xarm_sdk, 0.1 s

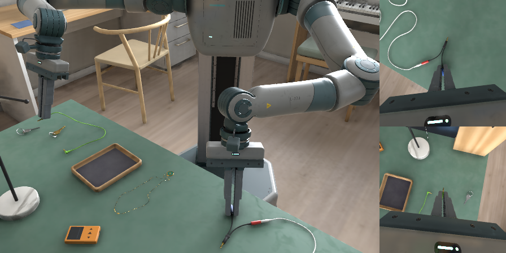R 469 -543 116, 28 -17 -94, -53 -85 0, 5. L 707 0 15, 32 1 -95, 3 -100 0, 8. Base. Camera 1282 -61 654, -82 -6 -57, -7 100 0
right.set_servo_cartesian([468.8, -542.8, 115.8, -179.9, -19.4, -31.8])
right.set_gripper_position(34)
left.set_servo_cartesian([707.3, 0.1, 15.2, -179.9, -18.6, 1.8])
left.set_gripper_position(50)
base.move(0.0, 0.0, 0.0)

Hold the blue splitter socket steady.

right.set_servo_cartesian([469.1, -542.8, 115.6, -179.9, -19.4, -31.8])
right.set_gripper_position(0)
left.set_servo_cartesian([707.4, 0.6, 12.1, -179.9, -18.5, 1.8])
left.set_gripper_position(1)
